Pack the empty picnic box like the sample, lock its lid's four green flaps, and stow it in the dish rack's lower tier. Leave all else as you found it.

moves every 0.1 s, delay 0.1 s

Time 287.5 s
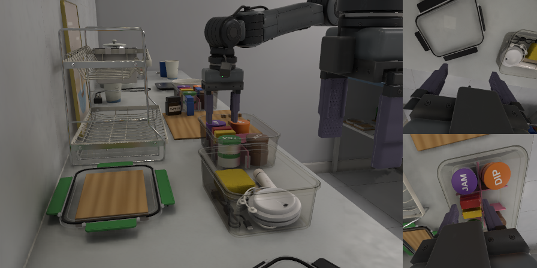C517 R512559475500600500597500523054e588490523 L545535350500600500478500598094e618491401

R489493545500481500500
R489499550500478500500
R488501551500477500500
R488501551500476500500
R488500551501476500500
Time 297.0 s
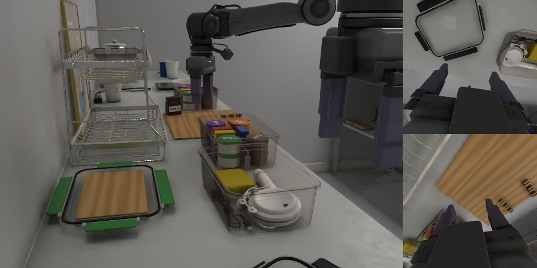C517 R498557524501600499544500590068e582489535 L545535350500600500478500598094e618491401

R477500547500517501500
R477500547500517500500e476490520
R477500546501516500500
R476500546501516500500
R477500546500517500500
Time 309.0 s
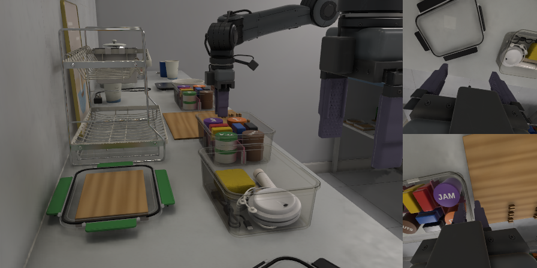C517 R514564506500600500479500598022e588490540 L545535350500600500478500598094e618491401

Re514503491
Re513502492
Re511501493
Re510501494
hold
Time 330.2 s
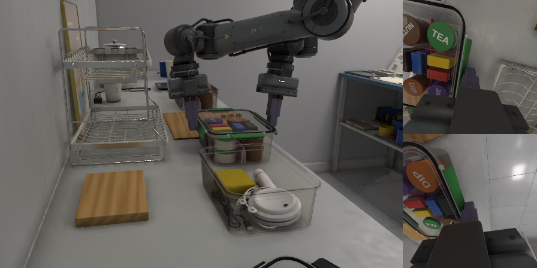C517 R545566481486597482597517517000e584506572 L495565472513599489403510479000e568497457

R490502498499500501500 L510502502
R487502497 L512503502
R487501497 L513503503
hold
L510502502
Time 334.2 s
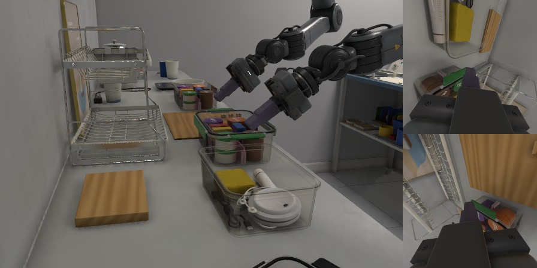C517 R510554515425558470558581511000e610497593 L525554441420558486443418489000e654492453

R501501498497502518500 L499501503499503518500
R501501497497502519500 L500500503498503518500
R500500497498501519500e496504491 L500500503498503518500
R500500497498501518500 L500500503499503518500
R500500498498501513500 L500500503499503513500
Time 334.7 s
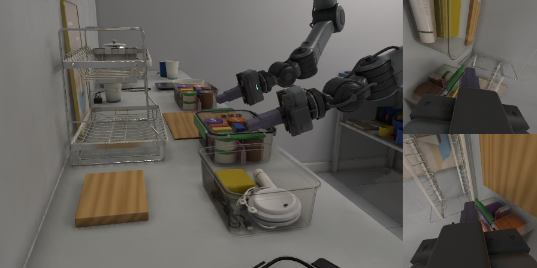C517 R511555514410531470530595506000e611497590 L525554443405530489470405495000e655492450

hold
L499499500500500501500
R500500501500500500500 L499500500
hold
hold
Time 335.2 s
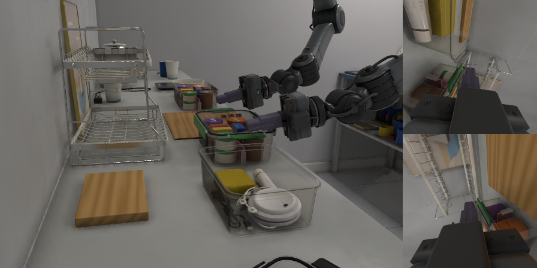C517 R511555513407519470519598504000e610498587 L525554443402519491481402496000e653493449

hold
R500508500 L500508500
R501516500 L500516500
R500518500 L500518501
R500517500 L500517501
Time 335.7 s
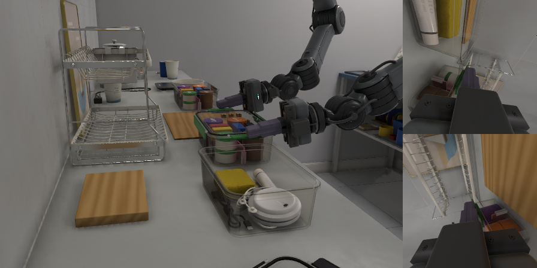C517 R511559513407519470519598504000e610499585 L525559443402519491481402496000e652494449

R500515499 L500515502
R501511496 L499510504
R501506493 L499505506
R502503492 L499503509
R503501489 L498503512
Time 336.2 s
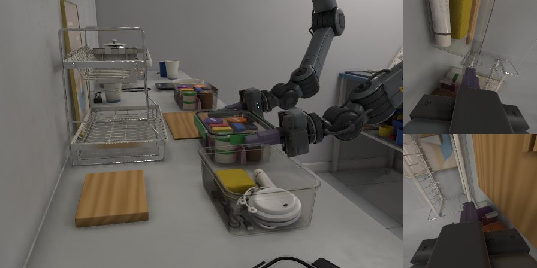C517 R511565512406519471518598504000e608500580 L525564444402518490482402496000e648496450

R503501486 L498503515
R504501484 L497503517
R504500483 L497502519
R503498482 L496500519502504500500
R503498482
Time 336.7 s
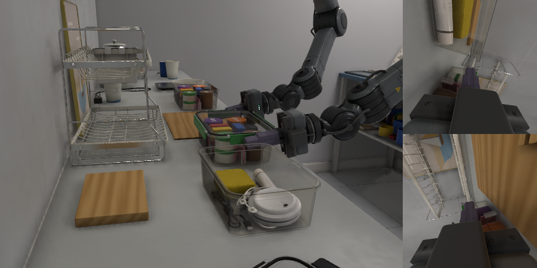C517 R512566511405519474518598505000e608501577 L525565445403519487481402497000e647496452

hold
hold
R504492482 L497493519
R504485482 L497486519
R504475482e502498513 L497476519
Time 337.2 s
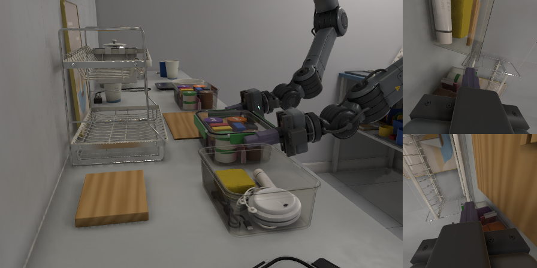C517 R511564512405520475519598506000e609501577 L525564445403519487481402498000e648496453

R503468482 L496469518
R503466484 L495467520e513492494
R502468487 L494470523
R500473493 L492475529
R497479500 L489480536
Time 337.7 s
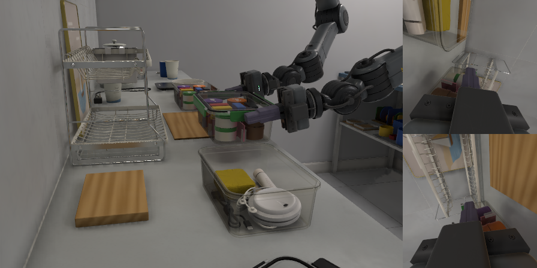C517 R511552512405520475520598506000e612498584 L524551446403520487480402497000e654492453

R494486508497495501500 L486487544
R492491513 L484493550
R491494516 L482495553503507501500
R491496517e490494526 L482496554
R491496516497495500500e490494525 L482496553
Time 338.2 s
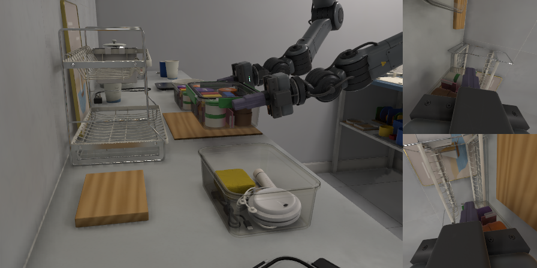C517 R505547528405520476519598506000e611495595 L517546462403520487480402497000e651493461

R490496517e491493524 L482496554502507502500
R491497517497495500500e491492523 L482495554
R492497515 L484495551503507501500
R496497502 L489495539
R501496489 L494495526
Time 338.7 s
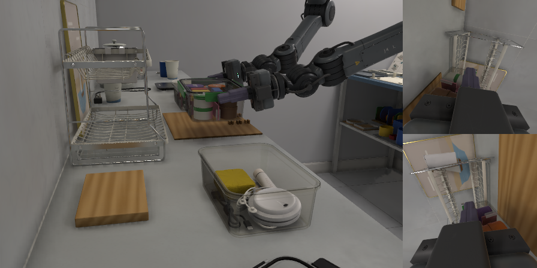C517 R498547546405520477519598506000e607491607 L510546479403520488480402498000e643495471

hold
hold
hold
R503497482
hold
Le497506485
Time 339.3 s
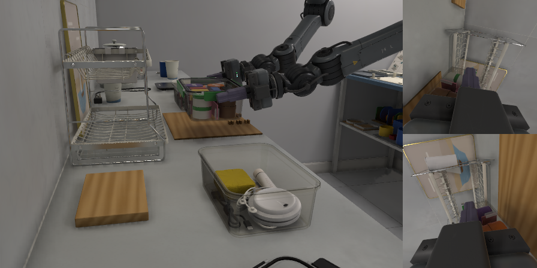C517 R498547547405520477519598505000e607491608 L510546480403520488480402498000e642495472

Le494511472
Le491512466
L497496519e488511465
Le485511466
Le483510467
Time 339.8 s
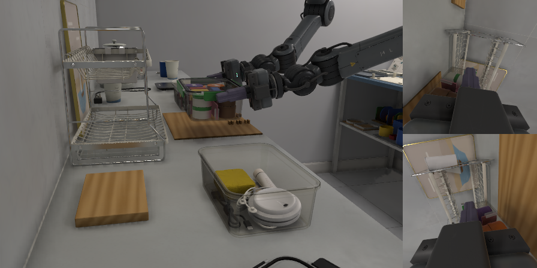C517 R498547546405520477519598505000e607491608 L509546480403520488480402498000e639499459

R499496481 L493496518e481508473
R488496479 L482496516e479507485
R477496478 L473495515e477507496
R474496478 L469495515
R475497478 L470496515
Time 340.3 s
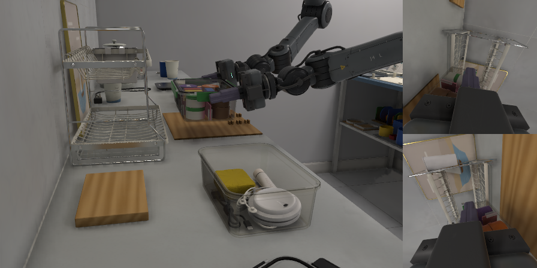C517 R492547545405520477519598505000e603493607 L503546478403520488480402498000e630504450

R476497478 L470495514
R474496477 L468494514
R471496477 L465495514
R468496477 L463495513
R467497477e470508491 L461495513
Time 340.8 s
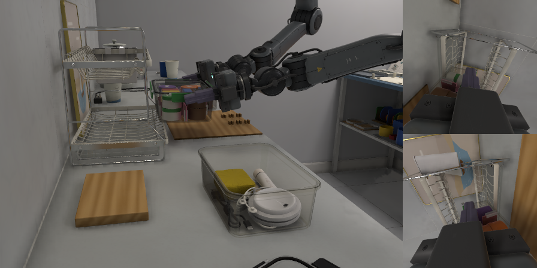C517 R476547542405520477519598505000e593498602 L487547476403520488480402498000e617506451

R466496476e469507490 L461495513
R465496476e469507488 L460495513
R466496476e470506487 L460495513
R466497476e470504487 L461495513
R468498477e471503486 L463496513
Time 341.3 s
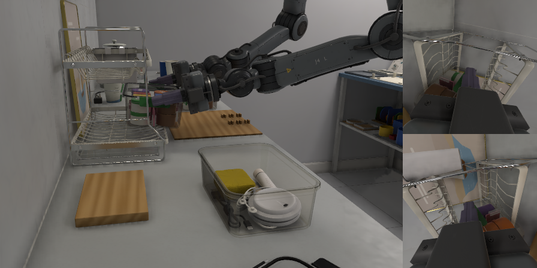C517 R456547539405520477520598505000e578502595 L467547472403520489480402497000e600506453

R475501478e475502487 L469499514
R482505479e479501487 L475502515
R486507479e482501487 L480505516
R487507479e483501488 L481505516
R488505479e484500489 L482503516
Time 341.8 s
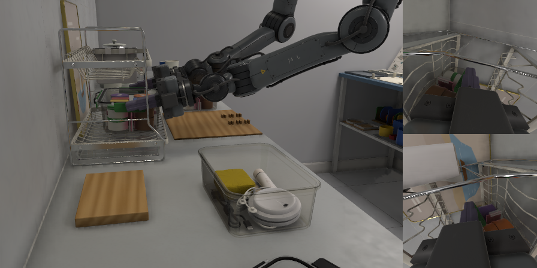C517 R441551536405520476520598505000e566503588 L453550470403520489480402497000e585503455

R489503480e485499490 L483501516
R491505480498495500500e487499490 L486502517
R496508480 L491505517
R501511481 L496508517
R504510481 L499510518
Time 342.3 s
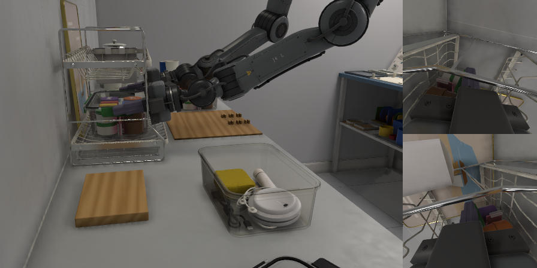C517 R434552536404518477518598504000e559503583 L446552469402518489482402497000e576500457

R504504481
hold
hold
R502500488499497499500 L499496511501503500500
R502500494499499499500 L501496505501500500500
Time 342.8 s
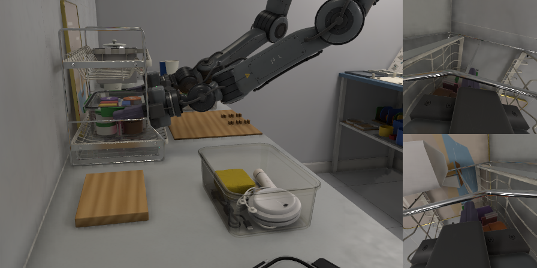C517 R434555535405519477519598504000e559503582 L446556469402519489481402497000e574500458

R504499500499501500500 L504496500501499501500
R507499505500502500500 L507497497500498501500
R515499507 L516498498
R523498506 L524499502
R532497505 L532498505e534511490
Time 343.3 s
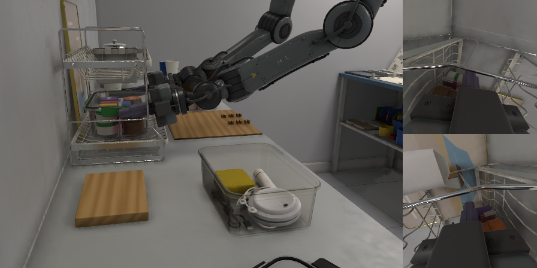C517 R439555537404519480519598503000e563504582 L451554468403519486482402496000e579501458

R536496506 L537496505e538510489
R540495507e531497521 L540495506
R542494507 L542495507
R542494507 L542494508
R542494507500500501540 L542493507500500500540
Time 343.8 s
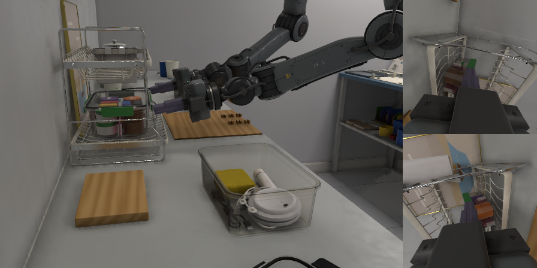C517 R460552541404520479519598503000e580503593 L473552472403519486481402496000e601506454

R540492506500500501540 L540492506500500500540
R538490506500500500540e528489517 L539491506500500501540e534498493
R537489506500500500540e526487517 L538490506500500501540e532496493
R535490506500500500540e524487514 L534491506500500500540e529495495
R522494503500500501540 L521494503500500500540
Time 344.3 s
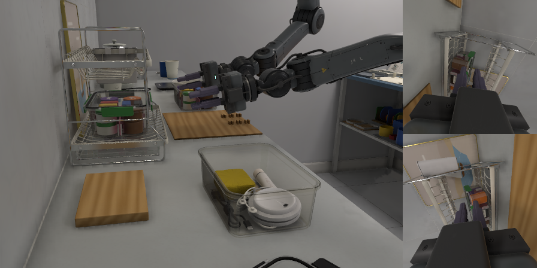C517 R482547545404520479519598503023e597497602 L495547476403519486481402496024e621506451

R506499501500500501540 L506498501500500501540
R498499500500500500540 L498499500500500501540
R498499500500500500535 L498500500500500500534
L500500500
R500501500
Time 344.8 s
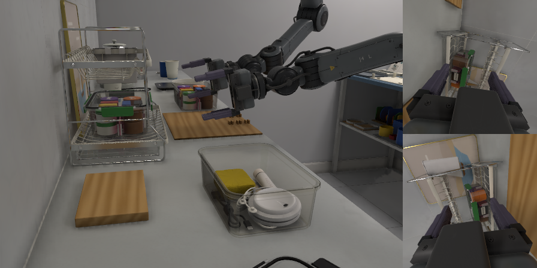C517 R486546546404519479519598503094e600495605 L498546477403519487481402496094e626505450

hold
R500500500
hold
hold
hold
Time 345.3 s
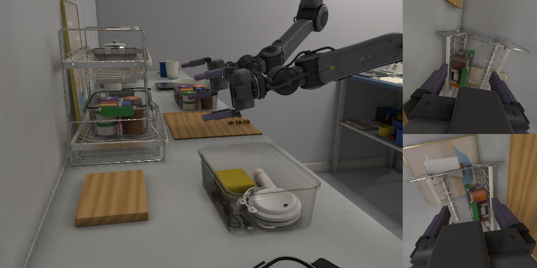C517 R486546546404519479519598503094e600495604 L498546476403519486481402496094e626505450

hold
hold
hold
hold
hold
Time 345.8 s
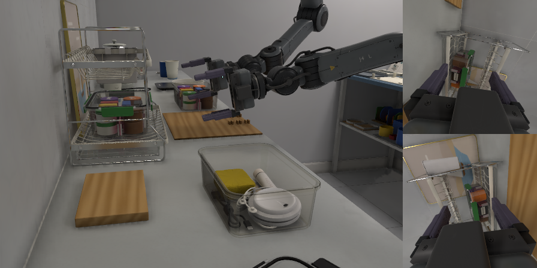C517 R486546546404519479519598503094e600495604 L498546476403519486481402496094e626505450

done
